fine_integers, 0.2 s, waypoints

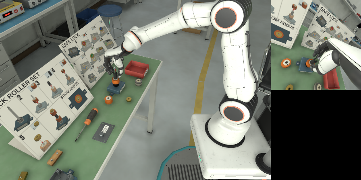R 574 -360 937, 0 0 -100, 76 -65 0, 37, tips 21 37 176, 33 96 178, 8 96 178, -14 57 90, -31 55 79. Camera 463 539 1654, 0 -73 -69, -100 0 0
57428,-35987,93733,-28494,-13230,34,3737,2081,3696,17623,3341,9560,17796,839,9567,17763,-1378,5735,8972,-3053,5542,7933

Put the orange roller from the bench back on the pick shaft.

57524,-35843,94929,-28309,-13598,44,3755,2086,3731,17625,3336,9573,17794,835,9580,17760,-1378,5735,9272,-2960,5401,8226
